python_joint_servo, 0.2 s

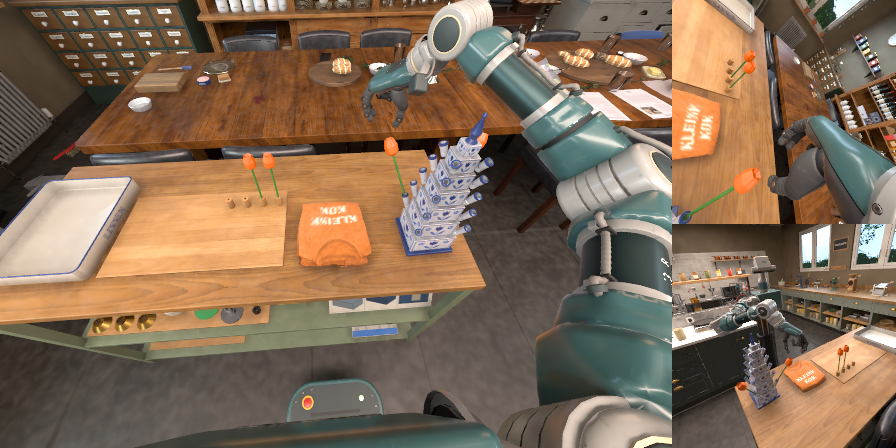R joints 83 45 -65 83 84 -70 -24, 661 -162 323, 21 -12 -97, 57 82 2, 48, tips 15 15 124, 24 78 126, 6 79 126, -10 41 66, -21 39 60. Torso joints 770. Base. Camera 127 -10 642, 59 -4 -81, -7 -100 0
arm.servo_j([1.457, 0.779, -1.130, 1.453, 1.458, -1.217, -0.412])
arm.gripper.move(0.048)
arm.move_thumb(0.015, 0.015, 0.124)
arm.move_index(0.024, 0.078, 0.126)
arm.move_middle(0.006, 0.079, 0.126)
arm.move_ring(-0.010, 0.041, 0.066)
arm.move_little(-0.021, 0.039, 0.060)
torso.move(0.770)
base.move(0.000, 0.000, 0.000)

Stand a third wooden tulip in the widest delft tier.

arm.servo_j([1.452, 0.683, -1.156, 1.486, 1.358, -1.189, -0.298])
arm.move_index(0.024, 0.078, 0.125)
